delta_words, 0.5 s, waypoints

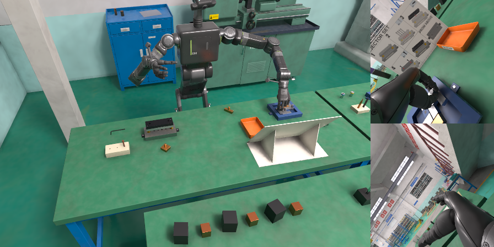R -90 604 1164, 92 -13 -37, -39 -11 -91, 96, tips 15 -12 123, 21 106 124, 4 106 125, -13 107 122, -28 104 102. L 620 1023 1337, 8 100 -5, 16 4 99, 3, tips 15 -37 124, 24 -52 125, 6 -58 126, -10 -40 59, -22 -38 54. Base. Camera 1081, -1 65 76, 100 2 0

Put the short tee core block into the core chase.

R right 0 tipaway 0r500500500 L left 1 down 8 near 2 tipaway 0 close 3t502486495i498506498m500507496r500500500l500500500 B500500500
